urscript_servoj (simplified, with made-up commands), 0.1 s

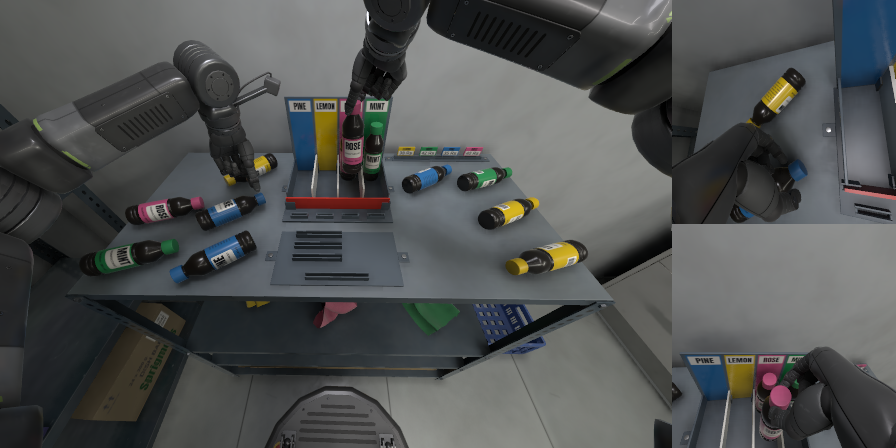R joints 125 20 -91 82 77 -81 98, 609 -20 1122, 18 36 -91, 90 -44 0, 12, tips 16 29 124, 16 67 125, 6 45 62, -10 43 56, -22 42 50. L joints 106 38 -84 84 83 -100 80, 555 206 969, -33 -24 -91, -74 -53 41, 22, tips 15 -21 124, 15 -72 125, 7 -44 74, -10 -40 66, -21 -39 59. Torso joints 206. Base. Head 2 40. Camera 144 3 1289, 67 2 -74, 3 -100 0
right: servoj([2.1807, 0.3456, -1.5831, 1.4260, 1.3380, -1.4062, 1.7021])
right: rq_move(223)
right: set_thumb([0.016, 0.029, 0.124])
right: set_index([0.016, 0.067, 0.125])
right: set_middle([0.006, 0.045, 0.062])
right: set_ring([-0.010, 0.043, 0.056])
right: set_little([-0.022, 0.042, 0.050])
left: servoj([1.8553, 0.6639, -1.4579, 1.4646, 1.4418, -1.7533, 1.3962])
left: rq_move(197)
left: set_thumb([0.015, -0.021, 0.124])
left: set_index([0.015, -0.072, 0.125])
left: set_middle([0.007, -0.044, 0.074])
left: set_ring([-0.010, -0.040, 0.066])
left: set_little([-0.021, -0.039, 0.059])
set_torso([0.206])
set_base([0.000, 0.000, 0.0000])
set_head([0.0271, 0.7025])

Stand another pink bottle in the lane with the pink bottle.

right: servoj([2.1688, 0.3634, -1.5840, 1.4569, 1.3135, -1.3793, 1.7336])
right: rq_move(255)
right: set_thumb([0.018, 0.046, 0.119])
right: set_index([0.018, 0.050, 0.120])
right: set_little([-0.021, 0.042, 0.050])
left: servoj([1.8484, 0.6698, -1.4949, 1.4774, 1.4438, -1.7137, 1.4079])
left: rq_move(193)
left: set_index([0.015, -0.073, 0.125])
left: set_middle([0.006, -0.043, 0.074])
